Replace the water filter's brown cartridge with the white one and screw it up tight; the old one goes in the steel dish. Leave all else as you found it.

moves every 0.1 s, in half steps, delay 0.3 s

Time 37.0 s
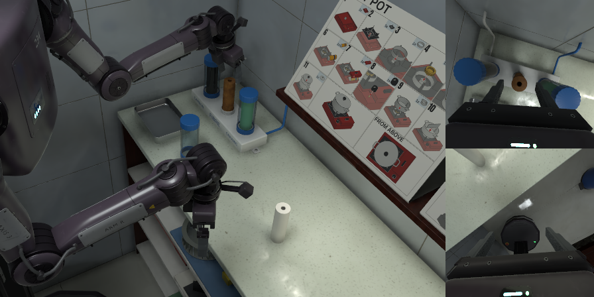C542 R502728430500600500501500400110e424694389 L519726584519597517567500426068e438685518

L500540500
L498526499
L495516497
L497506498501500498481
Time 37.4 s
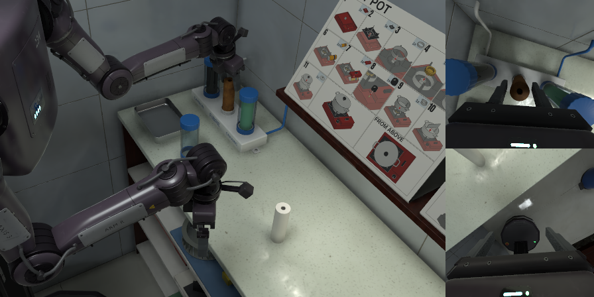C542 R502728431500600500501500400110e424694389 L520735585519597517567500426052e438685519

L498502496
L499500497
hold
hold
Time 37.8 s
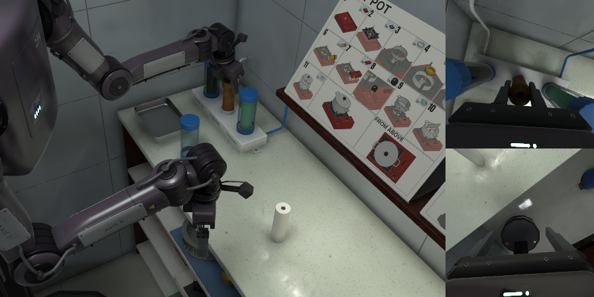C542 R502728431500600500501500400110e424694389 L520738585520597517567499426037e438685518

L498478499500500500495
L497456498
L486454496501498498500
L470466494503498499500
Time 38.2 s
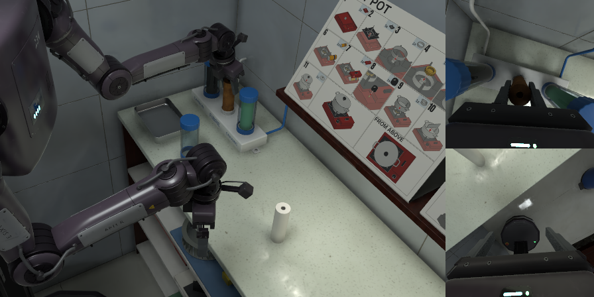C542 R502728430500600500501500400110e424694389 L520738585519597517567500426037e438685519

L442482493504494498500
L417494488505490496500
L402502485504490498500
L399506485501490498500
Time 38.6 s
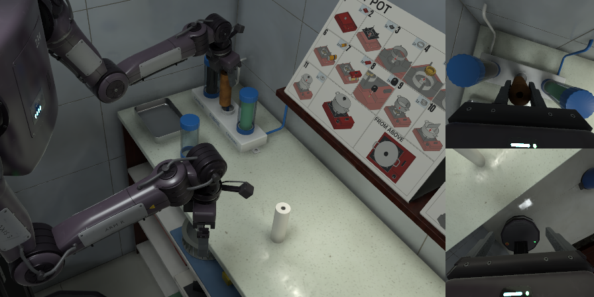C542 R502728431500600500501500400110e424694389 L514730584520596520569500428037e433688516

L399512485500488500500
L399514485499488502500
L399518485498488503500
L405522484496488502500
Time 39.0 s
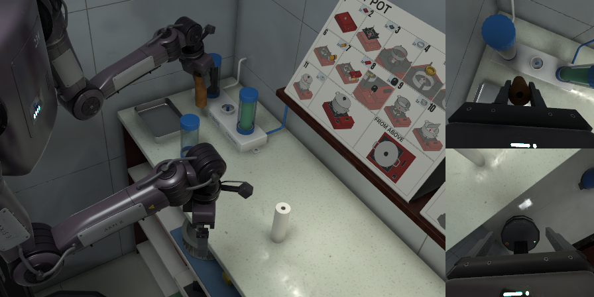C542 R502728430500600500501500400110e424694389 L494731581520595523574500433037e421693508

L424520488496492502500
L448514492498494503500
L472506495498496503500
hold
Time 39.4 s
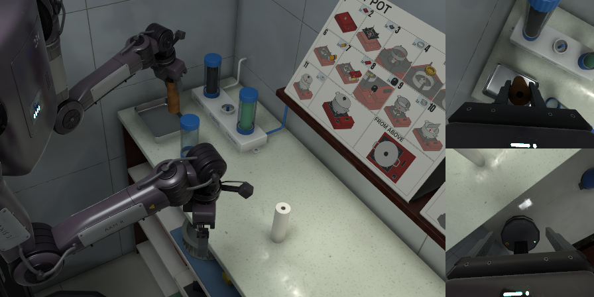C542 R502728430500600500501500400110e424694389 L472736578517596522580500440037e409696494

hold
hold
L497514498
L497530498
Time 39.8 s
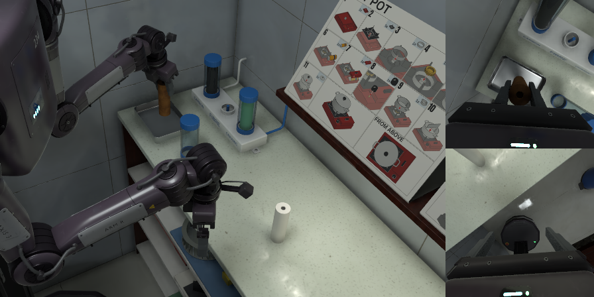C542 R502728431500600500501500400110e424694389 L468737578515597521581500442037e408696493

L498536499501500498500
L499534497
L498524496
L497516498
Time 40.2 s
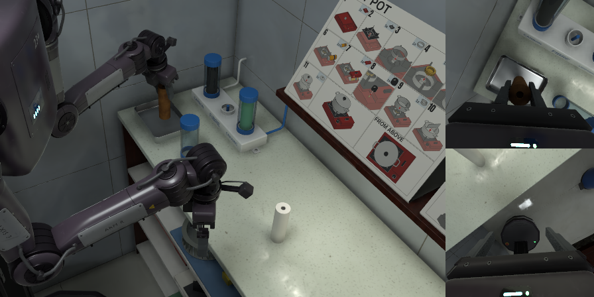C542 R502728431500600500501500400110e424694389 L468743578515597521581500442037e408696492

L498508499
L498500499
hold
hold
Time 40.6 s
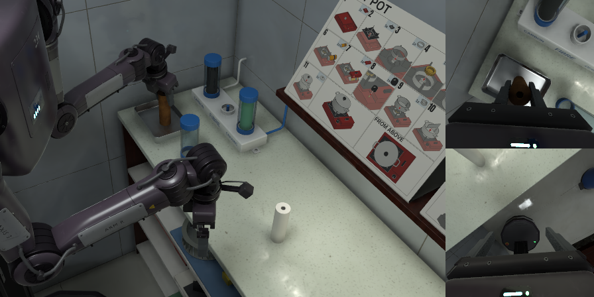C542 R502728430500600500501500400110e424694389 L468747577515596521581500442037e407696492

L498498499500500500521
hold
L498496499
hold
L498496499
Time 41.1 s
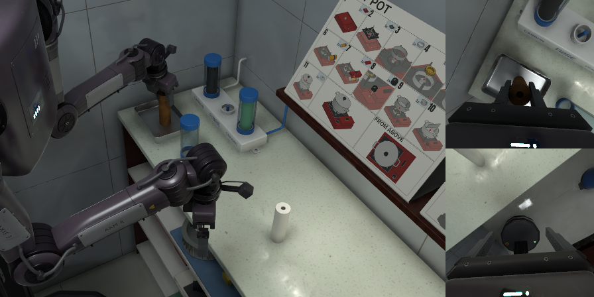C542 R502728431500600500501500400110e424694389 L468747578515597521581500442037e407696492

L498490499500500500507
L498468499
L499448497501500498503
L502442494503500499500
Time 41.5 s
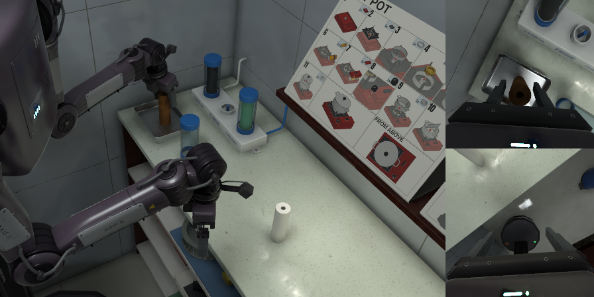C542 R502728431500600500501500400110e424694389 L468747578515597521581500442064e407696492

L506446487504500501500
L522456467511502502500
L541464446515506503500
L554472430515508503500
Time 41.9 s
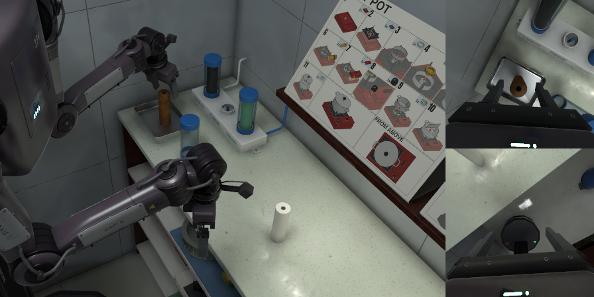C542 R502728431500600500501500400110e424694389 L469736577515596523581501442068e407696492

L560478422515510503500
L560484418514512504500
L563486417512514503500
L563488417509516504500
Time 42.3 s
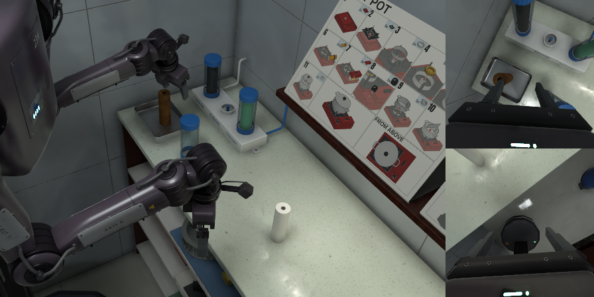C542 R502728430500600500501500400110e424694389 L481729562514593534578511438068e392693505

L561488416507518504500
L564488415507520504500
L564488415507520504500
L564490415504520505500
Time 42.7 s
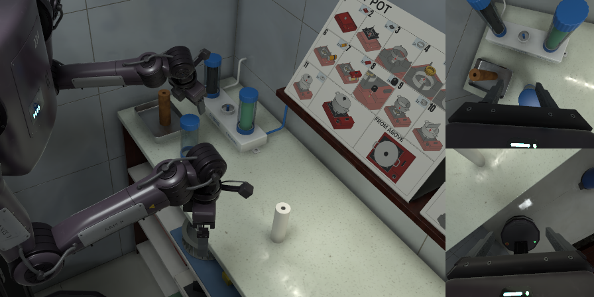C542 R502728431500600500501500400110e424694389 L495726544515591539569519430068e397688524

L564490415501522506500
L563490413498524506500
L562492411496526507500
L562494411494526506500
